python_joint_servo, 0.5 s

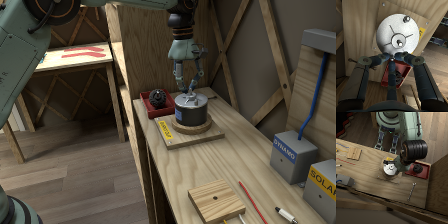R joints -23 26 67 -10 79 -143, 520 192 131, 0 -9 -100, -98 20 -2, 14, tips 0 -15 147, 13 7 146, -13 7 147. Torso joints 151. Base. Camera 286 -496 442, 21 85 -48, 96 -27 -6
arm.servo_j([-0.406, 0.451, 1.172, -0.169, 1.375, -2.501])
arm.gripper.move(0.014)
arm.move_thumb(0.000, -0.015, 0.147)
arm.move_index(0.013, 0.007, 0.146)
arm.move_middle(-0.013, 0.007, 0.147)
torso.move(0.151)
base.move(0.000, 0.000, 0.000)

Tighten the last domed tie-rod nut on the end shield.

arm.servo_j([-0.407, 0.454, 1.187, -0.174, 1.360, -2.689])
arm.move_index(0.013, 0.008, 0.147)
